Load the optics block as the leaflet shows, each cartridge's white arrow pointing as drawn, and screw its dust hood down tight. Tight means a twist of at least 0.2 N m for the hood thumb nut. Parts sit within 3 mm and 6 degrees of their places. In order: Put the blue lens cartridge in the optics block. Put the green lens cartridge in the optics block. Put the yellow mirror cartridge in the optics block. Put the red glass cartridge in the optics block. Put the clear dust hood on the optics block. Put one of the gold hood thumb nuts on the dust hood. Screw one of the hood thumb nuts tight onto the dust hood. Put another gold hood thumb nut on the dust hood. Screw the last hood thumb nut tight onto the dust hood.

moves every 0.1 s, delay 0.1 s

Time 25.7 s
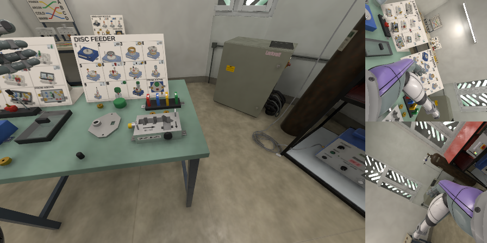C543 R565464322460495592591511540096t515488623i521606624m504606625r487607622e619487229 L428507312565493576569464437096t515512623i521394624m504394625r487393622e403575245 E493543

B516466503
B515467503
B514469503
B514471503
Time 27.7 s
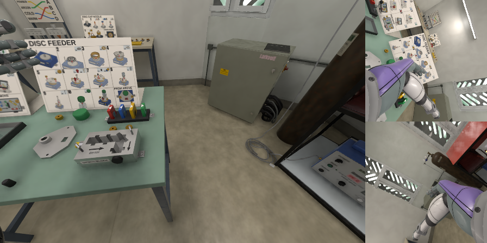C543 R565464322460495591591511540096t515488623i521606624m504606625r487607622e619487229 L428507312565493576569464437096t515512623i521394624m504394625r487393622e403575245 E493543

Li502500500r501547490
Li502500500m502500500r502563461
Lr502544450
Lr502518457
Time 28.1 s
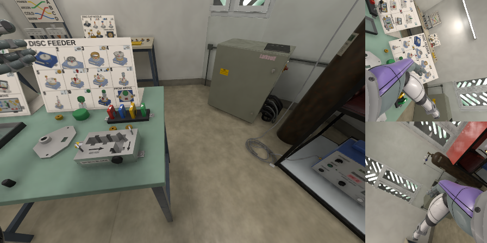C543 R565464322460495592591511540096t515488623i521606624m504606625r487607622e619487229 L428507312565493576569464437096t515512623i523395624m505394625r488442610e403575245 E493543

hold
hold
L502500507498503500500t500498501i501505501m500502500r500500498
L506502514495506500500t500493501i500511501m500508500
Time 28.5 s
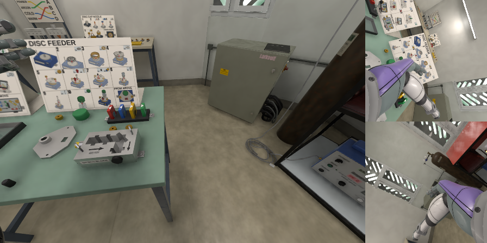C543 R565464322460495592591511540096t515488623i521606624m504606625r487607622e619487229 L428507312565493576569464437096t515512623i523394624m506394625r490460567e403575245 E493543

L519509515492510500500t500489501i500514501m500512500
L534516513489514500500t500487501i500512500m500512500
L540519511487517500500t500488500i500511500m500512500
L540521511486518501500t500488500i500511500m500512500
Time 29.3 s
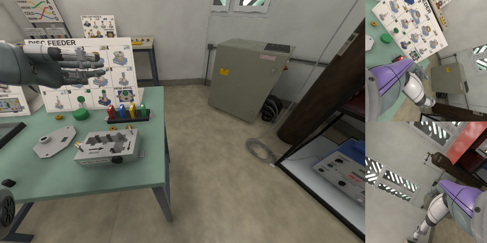C543 R565464322460495592591511540096t515488623i521606624m504606625r487607622e619487229 L452520321588515544544444430054t515488625i523421626m506418625r490460566e405567257 E493543

L524533506478518516500t500491500i500506500m500511500e489463515
L515533506476515520500t500491500i500504500m500505500e491455518
L502527508476511525500t500496500m500503500e495445521
L491519512478507528500t500499500e502441522
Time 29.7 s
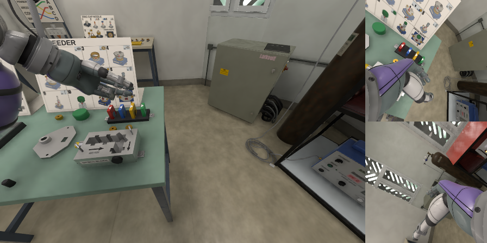C543 R565464322460495592591511540096t515488623i521606624m504606625r487607622e619487229 L466537323589546504540429442027t515475625i523433626m506434625r490460566e402552264 E493543

L481510517480501531500t500496499i500503499m500504499r500500499e510436523
L474505522484495532500t500498500i500501500m500501500e517438521
L470502526488490532500e523443518
Re501501500 L469502530492485533500i500499500e529448516
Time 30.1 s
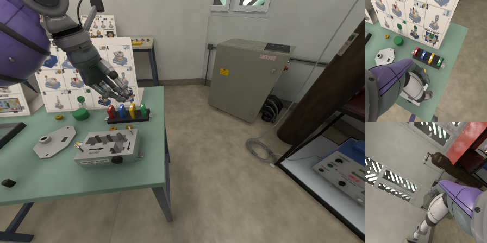C543 R565464322460495592591511540096t515488623i521606624m504606625r487607622e619487229 L457544329561577483568437462020t515471624i523436625m506436625r490460566e406526273 E493543

L470502533498481532500r500500501e534460515
L472503535502478530500e539470515
L476506535506476527500e543478516
L481510533509477524500e544487515
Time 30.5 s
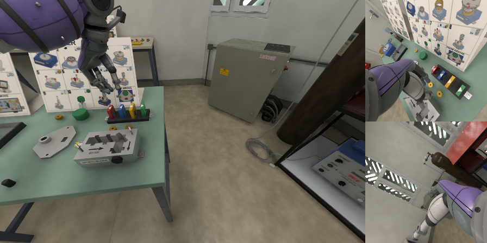C543 R565464322460495592591511540096t515488623i521606624m504606625r487607622e619487229 L444545341529594486594469485022t515471625i523435625m506435625r490460566e420507281 E493543

L489518523507485517500e532498510
L495526513505492510500e517506507
L498530505
L500528502
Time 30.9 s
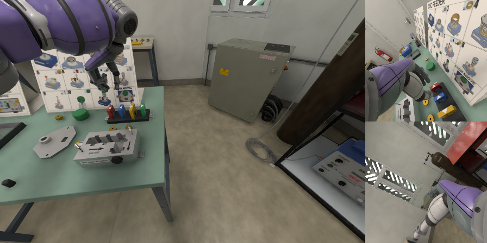C543 R565464322460495592591511540096t515488623i521606624m504606625r487607622e619487229 L435553353501600499599499512022t515471625i523435625m506435625r490460566e434505286 E493543

L501522501
L501516500
hold
L500502500
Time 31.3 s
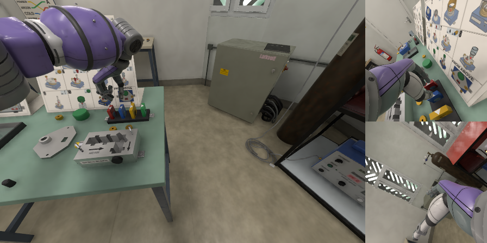C543 R565464322460495592591511540096t515488623i521606624m504606625r487607622e619487229 L435562353500600500599500513022t515471625i523435625m506435625r490460566e433510287 E493543

hold
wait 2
L503508497
L505516495
L505519495
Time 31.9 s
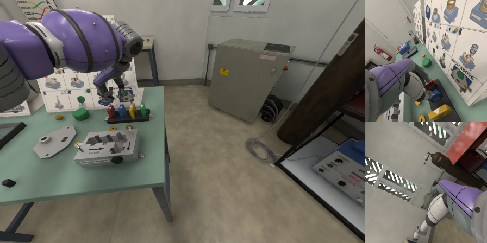C543 R565464322460495591591511540096t515488623i521606624m504606625r487607622e619487229 L436564353500600500599500512022t515471625i523435625m506435625r490460566e432511287 E493543

L504519496
L502517498
L500512499
L500506500
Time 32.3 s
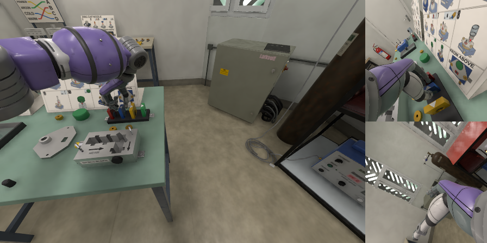C543 R565464322460495591591511540096t515488623i521606624m504606625r487607622e619487229 L437572351500600500599500512022t515471625i523435625m506435625r490460566e431514287 E493543

hold
hold
hold
L500500500t500494500i500504500m500505500
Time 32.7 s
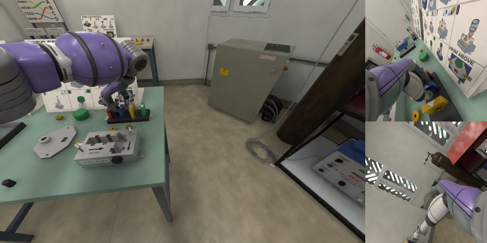C543 R565464322460495592591511540096t515488623i521606624m504606625r487607622e619487229 L437574351500600500599500512022t515471625i523435625m506435625r490460566e431515287 E493543

hold
Lt500494500i500504500m500505500
Lt500495500i500505500m500505500
Lt500495500m500505500
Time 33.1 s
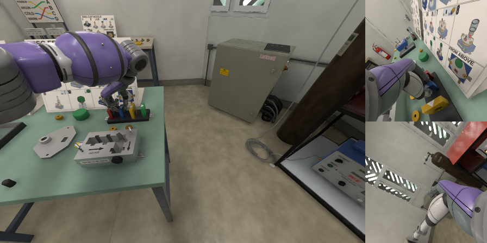C543 R565464322460495592591511540096t515488623i521606624m504606625r487607622e619487229 L437574351500600500599500512011t515466625i524439625m506440626r490460566e431515287 E493543

Lt500500499i500505500m500500499
Lt500494498i500501499m500502498r500500499
Lt501488496i499503498m500505497r500500497
Lt501483494i499505497m500507497
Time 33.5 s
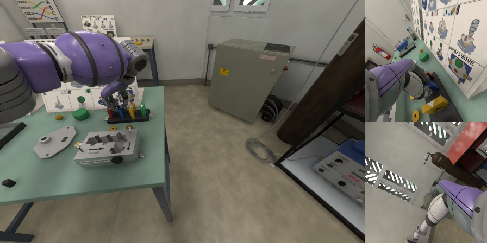C543 R565464322460495592591511540096t515488623i521606624m504606625r487607622e619487229 L437574351500600500599500512009t515465625i524442625m506441625r490460566e431515287 E493543

Lm500508497r500500497
L500500500t501486495i499507498r500500497
Lm499508497r500500497
Lr500500497
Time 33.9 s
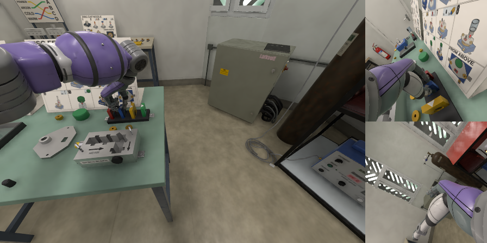C543 R565464322460495592591511540096t515488623i521606624m504606625r487607622e619487229 L437574351500600500599500512008t516463624i524441625m507441625r490460562e431515287 E493543

hold
L500496500r500499497
L500487500
L500475500e503484499
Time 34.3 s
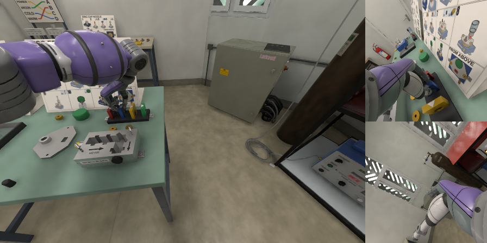C543 R565464322460495592591511540096t515488623i521606624m504606625r487607622e619487229 L437573351500600500599500512008t515464624i524441625m506442625r490459558e431515287 E493543

L500464500r500499498
L500458497500505501500
L499458493500514500500e486469486
L497467488500526500500e472466477
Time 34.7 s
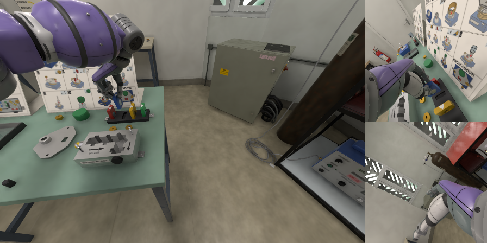C543 R565464322460495592591511540096t515488623i521606624m504606625r487607622e619487229 L437557351500600500600500506008t515464624i524441625m506442625r490458556e431507285 E493543

L496482482500538500500e456475469
L497494478499546500500e446492465
L497498478499548500500e446502462
L496499479500548499500e450507460
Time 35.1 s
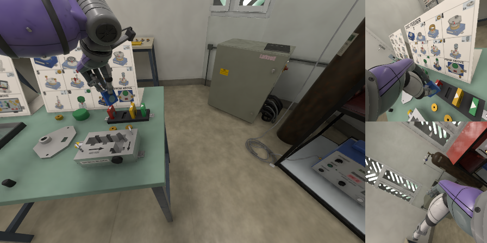C543 R565464322460495591591511540096t515488623i521606624m504606625r487607622e619487229 L436550343499600500587500450008t515464624i524441625m506442625r490458556e414497273 E493543

L497500478500549499500e453511457
L496500477500548499500e459515457
L496500478499547499500e465520459
L496500478499549500500e471520461
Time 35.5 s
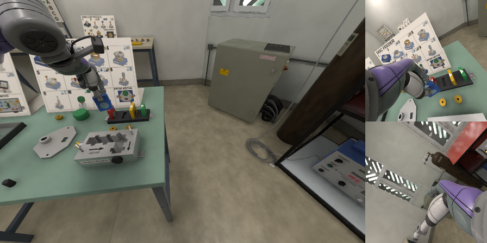C543 R565464322460495591591511541096t515488623i521606624m504606625r487607622e619487229 L435550333500600500531500405008t515464624i524441625m506442625r490458556e394501255 E493543

L496501479500548500500e479519468
L496500479500548499500e484519474
L496500479499548499500e489516481
L496500479499548499500e494512490
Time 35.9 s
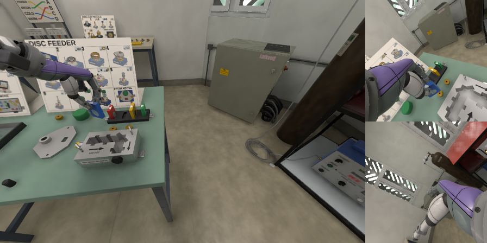C543 R565464322460495591591511540096t515488623i521606624m504606625r487607622e619487229 L433550323499600501460500408008t515464624i524441625m506442625r490458556e384510240 E493543

L496500479499548499500e498509499
L496502480498547499500e501506506
L497505479498547499500e504504513
L498512483499539499500
